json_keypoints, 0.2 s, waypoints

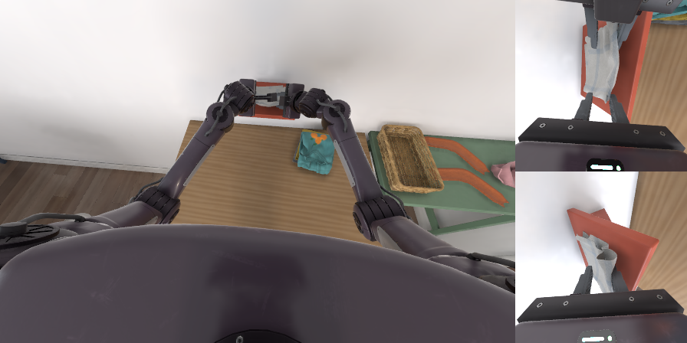R 707 -22 311, 69 44 -57, -64 0 -77, 31. L 681 82 332, 76 -9 -64, -65 -1 -76, 31. Base. Camera 121 7 812, 46 5 -89, 10 -99 0
{"right": {"points": [624.0, -74.7, 379.8, 723.2, -21.6, 330.7, 690.5, -21.8, 291.3]}, "left": {"points": [590.0, 92.0, 409.0, 664.9, 81.6, 312.4, 697.9, 81.9, 351.4]}, "base": [0.0, 0.0, 0.000]}

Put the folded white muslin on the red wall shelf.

{"right": {"points": [627.3, -75.1, 383.7, 727.8, -22.1, 336.1, 691.9, -22.2, 293.1]}, "left": {"points": [592.9, 91.1, 412.5, 666.3, 80.7, 314.0, 702.4, 81.0, 356.8]}, "base": [-0.1, -0.2, 0.000]}
